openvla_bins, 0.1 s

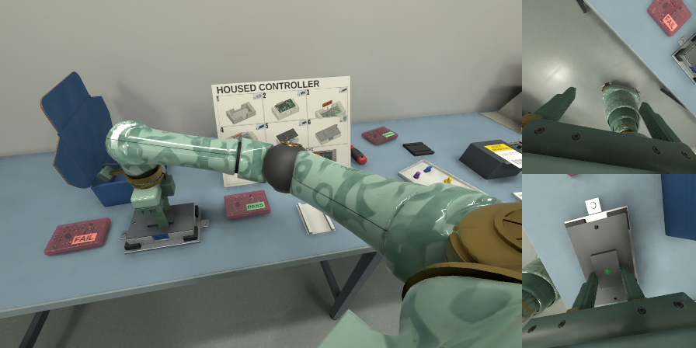R -236 101 548, 0 75 66, -18 -65 74, 39. L -416 159 202, 0 75 66, 78 -42 47, 110. Base. Head -39 41. Camera 495, 0 -75 -66

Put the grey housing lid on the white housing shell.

128 128 128 128 128 128 121 128 128 128 128 128 128 255 128 128 128 128 128
